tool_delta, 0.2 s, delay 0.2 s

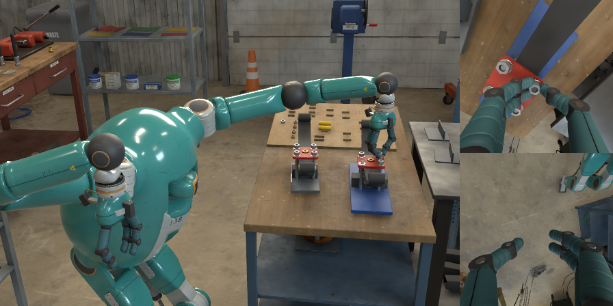R -251 653 950, 0 100 0, 42 0 91, 40, tips 0 -29 145, 12 28 146, -12 28 146. L 470 761 1652, 0 100 1, 91 0 41, 8, tips 0 13 146, 12 -11 146, -12 -13 147. Base. Camera 886, -1 41 91, 100 4 0

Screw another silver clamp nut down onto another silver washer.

R500500500500500500501t500500500i500500500m500500500 L498499500500500598492t500484493i500509496m500513495 B500500500
